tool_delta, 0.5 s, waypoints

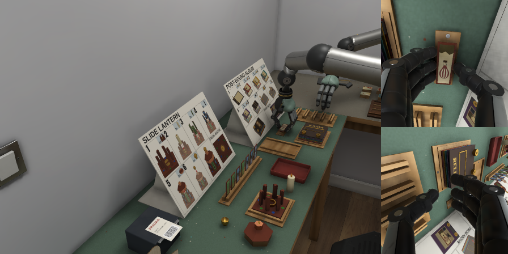R 591 684 1432, -38 71 -59, -38 -70 -60, 18, tips 0 -18 145, 23 17 146, 0 17 146, -23 17 146. L 399 758 1381, 3 100 -2, -86 3 51, 24, tips 0 22 145, 23 -20 147, 0 -20 147, -23 -20 147. Base. Camera 785, -2 47 88, 100 5 0

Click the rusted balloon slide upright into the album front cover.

R500500500500500500501t500500500i500500500m500499500r500500500 L499495468500500494483t500494498i500503499m500503499r500503499 B500500500
